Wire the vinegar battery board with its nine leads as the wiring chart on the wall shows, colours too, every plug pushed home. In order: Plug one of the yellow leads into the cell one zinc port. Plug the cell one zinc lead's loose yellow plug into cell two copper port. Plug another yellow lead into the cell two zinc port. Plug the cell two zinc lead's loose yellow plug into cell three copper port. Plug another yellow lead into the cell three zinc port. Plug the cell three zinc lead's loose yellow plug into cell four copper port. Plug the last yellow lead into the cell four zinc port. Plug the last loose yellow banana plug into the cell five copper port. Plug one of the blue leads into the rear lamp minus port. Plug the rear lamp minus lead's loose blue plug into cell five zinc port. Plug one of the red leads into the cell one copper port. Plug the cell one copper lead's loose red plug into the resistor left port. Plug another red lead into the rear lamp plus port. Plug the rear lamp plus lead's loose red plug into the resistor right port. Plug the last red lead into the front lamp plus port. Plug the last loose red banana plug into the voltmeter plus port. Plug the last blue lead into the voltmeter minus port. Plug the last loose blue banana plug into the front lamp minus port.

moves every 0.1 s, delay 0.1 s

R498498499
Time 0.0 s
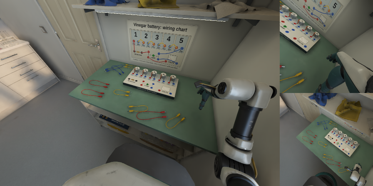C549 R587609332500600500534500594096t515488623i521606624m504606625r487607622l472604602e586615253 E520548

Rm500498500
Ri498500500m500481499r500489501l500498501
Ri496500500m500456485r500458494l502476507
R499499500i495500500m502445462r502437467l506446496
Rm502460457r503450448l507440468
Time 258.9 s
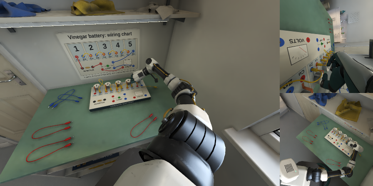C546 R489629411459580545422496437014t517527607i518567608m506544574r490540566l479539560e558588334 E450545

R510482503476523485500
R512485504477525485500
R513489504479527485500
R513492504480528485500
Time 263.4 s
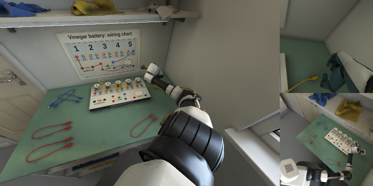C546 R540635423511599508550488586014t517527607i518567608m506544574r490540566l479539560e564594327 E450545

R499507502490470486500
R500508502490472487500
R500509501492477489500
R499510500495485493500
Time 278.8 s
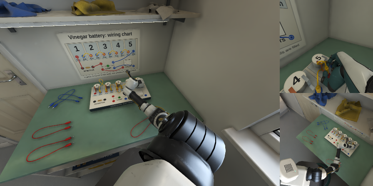C546 R496645421475581552586494551001t520534606i520556608m506545563r490543556l478542551e529621315 E450545

hold
R498501497
hold
hold
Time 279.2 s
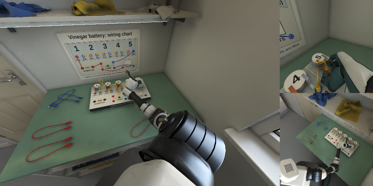C546 R495646420475582552586494551002t520534607i520556608m506545563r490543556l478542551e529621315 E450545

hold
R501499498
R502500497
R503500496
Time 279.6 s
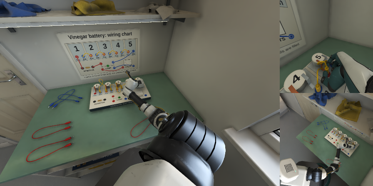C546 R496646420475582552586494551002t520534607i520556608m506545563r490543556l478542551e529621314 E450545

R503500497
R502500498t499507497i500491495
hold
hold
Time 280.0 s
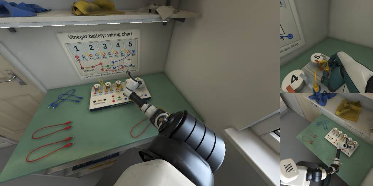C546 R496646419475582552586494551002t520534606i519556608m506545563r490543556l478542551e531621314 E450545

R500500498
Rt499510495i502489493r500500501
R500502498t500517491i504483488m500500501
R500504498t501522486i505479483
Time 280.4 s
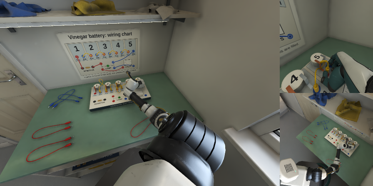C546 R496646419475581552586494551002t520534606i519556608m506545563r490543556l478542551e531621314 E450545

R500506498t501523486
R501508498i505478483m500500499
R501509497t501520488i504481487r499500499
R502511496t500519488
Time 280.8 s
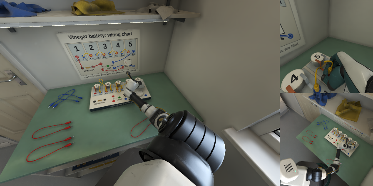C546 R496647420474581553586494551000t521540604i520550604m506546561r490543556l478542551e531621314 E450545

R502513496
R502516496t500520487i504482488
hold
hold
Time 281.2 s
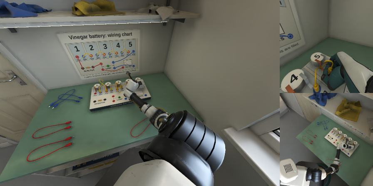C546 R496647420474580553586493551000t522540604i520550605m506545560r489543556l478542551e531622315 E450545

hold
R501508496
R501502497t499521486i504482487
R500501498i504481486
R500501499t500522485m500500502
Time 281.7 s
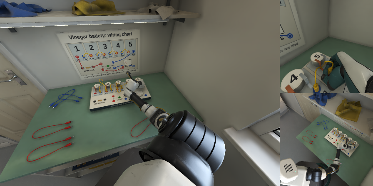C546 R497647420474581552586494551000t522540605i520549606m506545561r489543556l478542551e531621314 E450545

Rt500522484i505481484
Rt500523484i505480484
hold
hold
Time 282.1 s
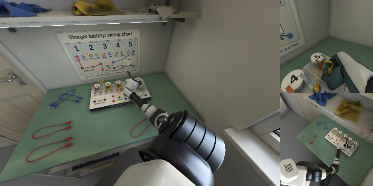C546 R496647420474581552586494551000t522541606i520549607m506546561r489543556l478542551e530621314 E450545

Rt500523483i505480483
R501503498
R501504498
R501505498
R501506498
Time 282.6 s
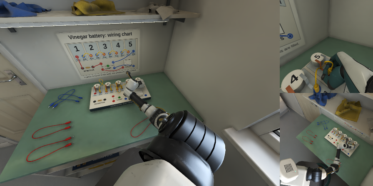C546 R496647420474581552586494551000t522541606i520549607m506546561r489543556l478542551e530621314 E450545

hold
R500508498
R500509498
R501509497
R501510497
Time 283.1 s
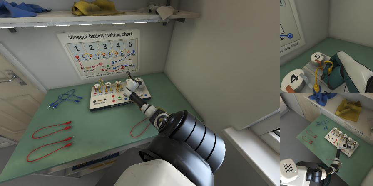C546 R496647420474581553586494551000t522541606i520549607m506546561r489543556l478542551e530621315 E450545

R501511497
R501512497
R501513497
R502513497
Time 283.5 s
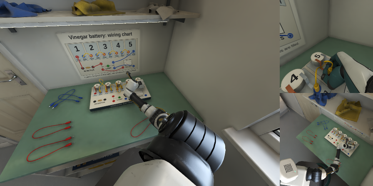C546 R496648420474581553586494551000t522541606i520549607m506546561r489543556l478542551e530621315 E450545

R502509496
R502506495
R501504496
R501504497
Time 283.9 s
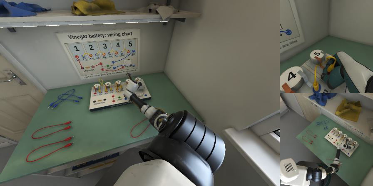C546 R497651419475582552586494551000t524542606i520549607m506545562r489543556l478542551e530622313 E450545

hold
hold
hold
R501501498t498519485i504482485m500500501r500500501
R501499498t497508494i502494494m500498504r500499504l500499501
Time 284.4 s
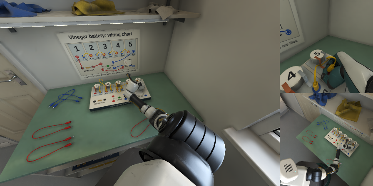C546 R497651419475582552586494551000t524542606i520549607m506545562r490543556l478542551e530622314 E450545

R500498499t495494500i499510499m500500506r500498508l500499504
Rt494487501i498515501m500499507r500499506l500498505
Rm500500505l500499505
Rt497491501m500500504r500500504l500499504
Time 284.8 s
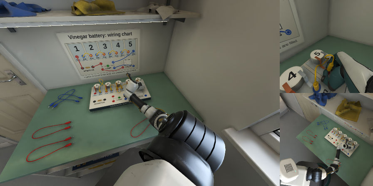C546 R497651419475582552586494551003t519535606i518561607m506544569r490541563l478540555e530622313 E450545

R501499499t498494501l501500504
R500497499t498495501m500500502l501500505
R499489498t498496501m500500502l501500505
R498479498
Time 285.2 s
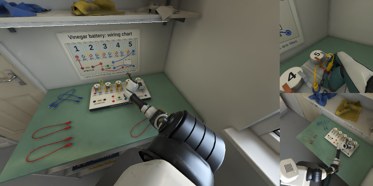C546 R497650419475582552586494551012t517528606i518565608m506544572r490541566l479539561e530622313 E450545

R498475498t500501500l500500499
R498479498t501502500m500500501
R499487498t501502500
Rl500500499
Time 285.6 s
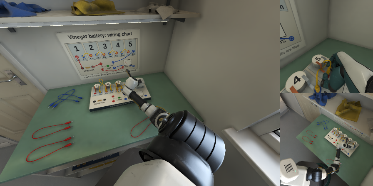C546 R496642418475582552586494551011t517528607i518565608m506544574r490541566l479539561e531621315 E450545

R500498499l500500499
hold
hold
hold
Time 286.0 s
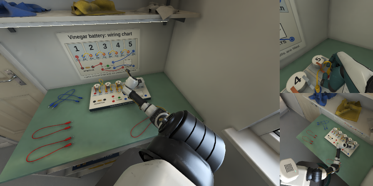C546 R496642418475582552586494551010t518529607i518565608m506544574r490541566l478539560e531621315 E450545

hold
hold
R500498499
hold
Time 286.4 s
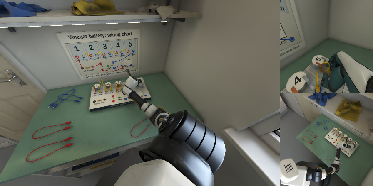C546 R496642418475582552586494551010t518529607i518565608m506544574r490541566l478539560e531621315 E450545

hold
hold
R501501498
R503504498
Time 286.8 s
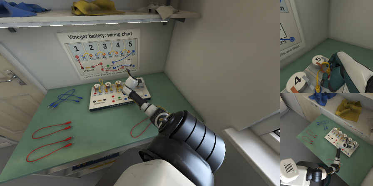C546 R496642418475582552586494551010t518529607i518565608m506544574r490541566l478539560e531621315 E450545

R504506497
R503506497
hold
hold
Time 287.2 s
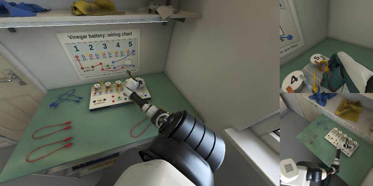C546 R497645418475582552586494551010t518529607i518565608m506544574r490541566l478539560e532621314 E450545

R500498499
hold
Rt500505500i501495500
hold
Ri501495500
Ri500495500
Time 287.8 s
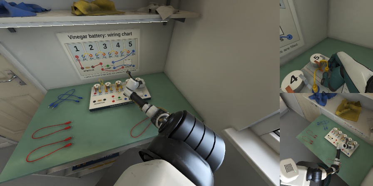C546 R497645418475582552586494551005t518532607i518561608m506544574r490541566l478539560e532621314 E450545

Rt500502500i500495500
Rt500501498i500497498m500500499r500500499l501500499
Rt501505496i501495496m500500497r500500497l501500497
Rt501509494i502492494
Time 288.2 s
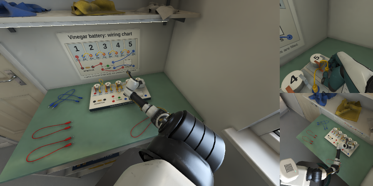C546 R497645418475582552586494551003t517533607i518558608m506544574r490541566l478539560e532621314 E450545

Ri502493496m500500497r500500497l501500497
Rt501510495i502491496m500500497r500500497
Rm500500497l501500498
Rm500500497r500500497l500500498
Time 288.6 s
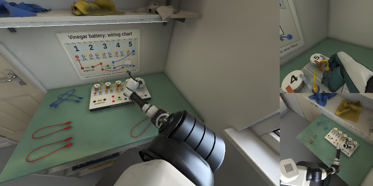C546 R497645418475582552586494551002t518534606i520557607m506544570r490540562l479540556e532621314 E450545

Rm500500497l500500498
hold
R499499499m500500497r500501497l500501498
R498499500
R498499500
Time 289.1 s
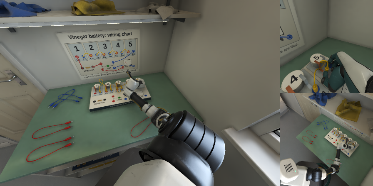C546 R497645418475582552586494551002t518534606i520557608m506544566r490540559l479540553e532621314 E450545

R498499500m500501498r500501499l500501498
hold
hold
Rr500501499
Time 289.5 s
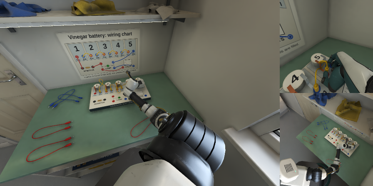C546 R496645418475582552586494551002t518534606i520557608m506545563r490542557l478541551e531621314 E450545

hold
Rt501512494i501488494
R500501498t503519488i503482488m500500501r499500500l500500501
R500503498t503523485i503479485
R500505499t504524484i504478484r500501500
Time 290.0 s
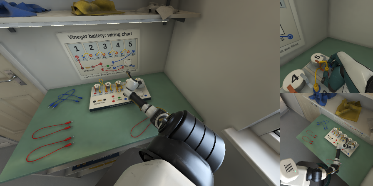C546 R496646418475582552586494551002t518534606i519557608m506545563r490542556l478541551e531621314 E450545

R500506499l501500500
R500507498m500500499
R500507498
R499509498
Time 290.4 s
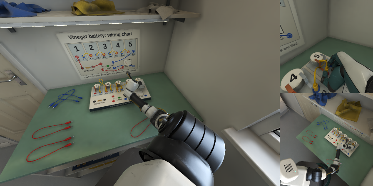C546 R497647418475581552586494551002t520534607i519557607m506545563r490543556l478542551e531622314 E450545

R499511498
hold
Rt497523485
hold
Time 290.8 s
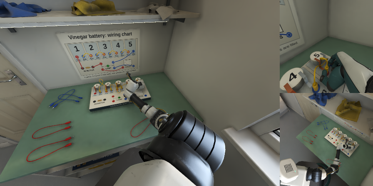C546 R497648419475581553586493551001t524535606i519557607m506545563r490543556l478542551e531622313 E450545

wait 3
R499503497t498512494i503487493
R499501497t501500500i500499500
R500500498t500498500i500502500
R500499498t501495501i500504500
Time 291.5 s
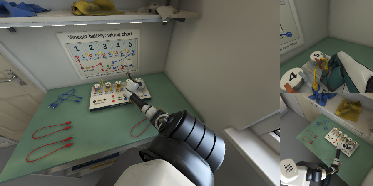C546 R497648418475582552586494551002t524535606i518557608m506545563r490543556l478542551e531622313 E450545

R499492499t498494501i499507500m500499503r500499502l500499501
R498483500t495494501i499506500m500499507r500500504l500499504
R497480500t495498500m500498507r500499504l500499503
R498484500i500501500m500500506l501499505
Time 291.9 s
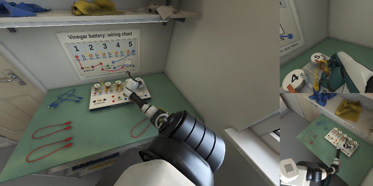C546 R496645418475582552586494551011t521528607i518565608m506544567r490543559l478541554e531621313 E450545

R499490500t498502500m500500505r500497504
R500495499t499501500r500498504l500499504
Rr500499504l500500502
hold
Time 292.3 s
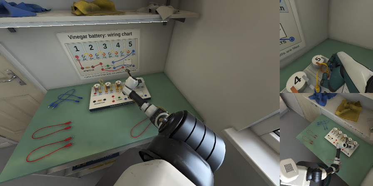C546 R496642418475582552586494551010t518529607i518565608m506543573r490540564l478539559e531621315 E450545

Rm500500501r500500502l500500501
R500501498t499500500
R500504497
R501506496
R501506496
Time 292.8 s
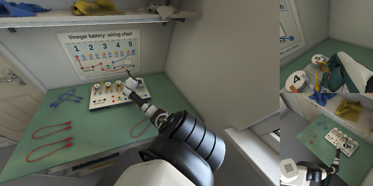C546 R496643418475582552586494551010t517529607i518565608m507543574r490540566l478539560e531621314 E450545

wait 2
R500498499
hold
Rt500505500i500495500
hold
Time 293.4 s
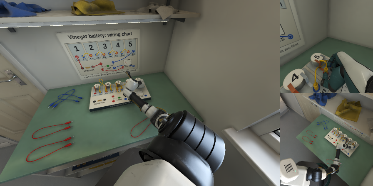C546 R496645417475582552586494551010t517529607i518565608m507543574r490540566l478539560e532622313 E450545

Ri501495500
Ri501495500
Ri501495500
Rt500502499i500500499
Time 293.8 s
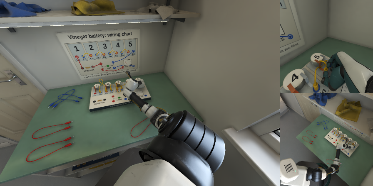C546 R496645417475582552586494551002t517534607i518559609m507543574r490540566l478539560e532622313 E450545

Rt500500498i500498498
Rt501504497i501494496m500500497r500500498l501500498
Rt501507496i502490495r500500497
Rt501508496m500500497l501500497
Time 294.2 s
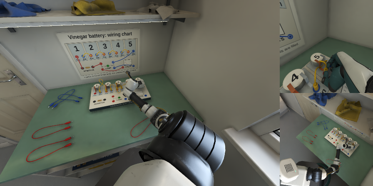C546 R496645417475582552586494551001t517535606i519558607m507543573r490540565l479539559e532622313 E450545

Rt501509496i502490495m500500497r500500497
Ri501489495m500500497r500500497l501500497
Rm500500497r500500497
Rm500500497r500500497l500500498
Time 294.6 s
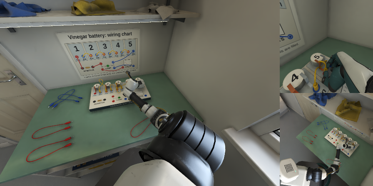C546 R496645417475582552586494551001t517535606i518557608m507543569r491540561l479539555e531622313 E450545

Rm500500497r500500497l500500498
hold
R499499500m500500497r499501498l500501498
hold
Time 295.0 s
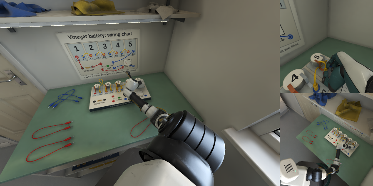C546 R496645417475582552586494551001t517535606i518557608m507543566r491540558l479539553e531622313 E450545

R500499501
R500500501m500501499r500501499l500501499
hold
hold
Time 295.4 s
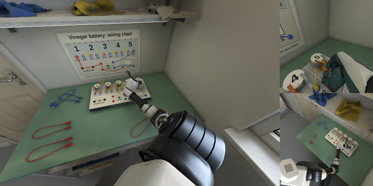C546 R496645418475582552586494551001t517534606i518557608m507544563r490541557l478541552e531621314 E450545

R500502500t502515492i503485490r500502500
R500504500t503522486i505479484
R500506500t503523485i505478483
R500509500i505477483m500501500r500501499
R500511500
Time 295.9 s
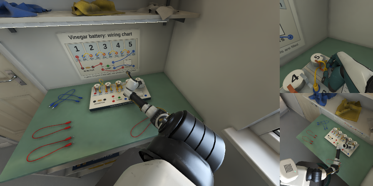C546 R496645418474581552586494551001t518535606i519557608m507544563r490543557l478541551e531621314 E450545

R500514499l500501500
R499513500
R499512501
hold
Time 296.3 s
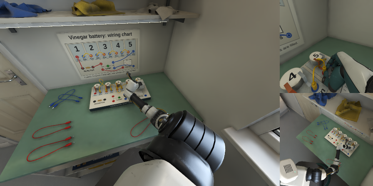C546 R497648418474581552586494551001t517535606i518557608m507545563r490543556l478542551e531622314 E450545

hold
hold
hold
hold
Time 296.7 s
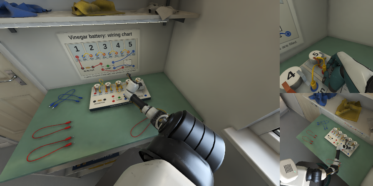C546 R497649418474581552586494551001t516535606i519556608m507545563r490543556l478542551e532622313 E450545

hold
hold
Rt505522486i505479484
R497500502t502511494i502489493
